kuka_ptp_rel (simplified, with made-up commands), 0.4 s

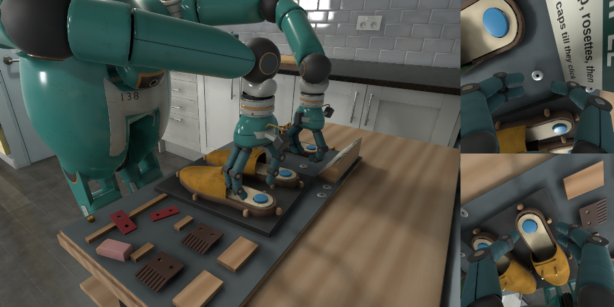R joints 95 35 -85 75 -86 77 -9, 529 -56 890, 1 1 -100, -37 -93 -1, 60, tips 0 -38 146, 12 37 147, -12 40 147. L joints 97 52 -106 82 -76 60 20, 526 208 842, 0 -1 -100, 90 -44 0, 37, tips 0 28 130, 12 -26 130, -12 -26 130. Torso joints 477. Base. Camera 778 -489 1192, -53 73 -43, 81 58 0

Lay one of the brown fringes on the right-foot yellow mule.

R: PTP_REL {A1 -1.00, A2 6.75, A3 1.10, A4 7.90, A5 -0.81, A6 0.23, A7 -31.53}
R: GRIP(61.5)
R: SET_middle({middle_x 0.0, middle_y -1.2, middle_z -0.3})
L: PTP_REL {A1 0.01, A2 0.04, A3 0.00, A4 0.05, A5 -0.01, A6 -0.02, A7 0.01}
L: GRIP(37.2)
